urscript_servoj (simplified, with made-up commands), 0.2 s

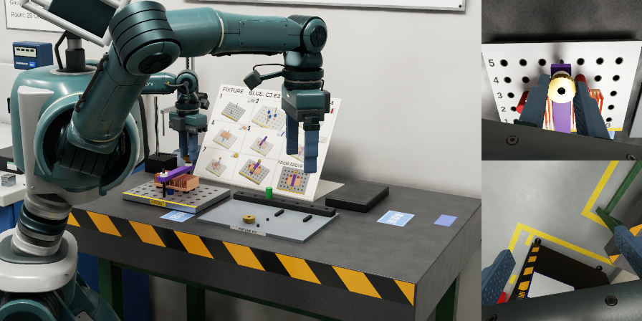R joints -20 135 31 102 -49 85 -150, 411 -304 322, 0 0 -100, 0 100 0, 110. L joints 111 103 -110 112 -94 92 45, 305 504 112, 0 0 -100, 58 -81 0, 27. Torso joints 362. Base. Camera 88 -1490 659, 17 95 -27, 98 -18 0
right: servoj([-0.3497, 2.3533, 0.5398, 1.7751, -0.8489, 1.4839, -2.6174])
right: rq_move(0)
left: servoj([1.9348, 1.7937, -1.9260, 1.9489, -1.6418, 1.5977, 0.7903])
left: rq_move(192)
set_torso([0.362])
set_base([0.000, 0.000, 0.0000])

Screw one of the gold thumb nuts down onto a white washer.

right: servoj([-0.3480, 2.3542, 0.5408, 1.7730, -0.8472, 1.4869, -2.6181])
left: servoj([1.9097, 1.7938, -1.9050, 1.9526, -1.6373, 1.5944, 0.2688])
left: rq_move(253)
set_torso([0.361])
set_base([0.000, 0.000, 0.0003])
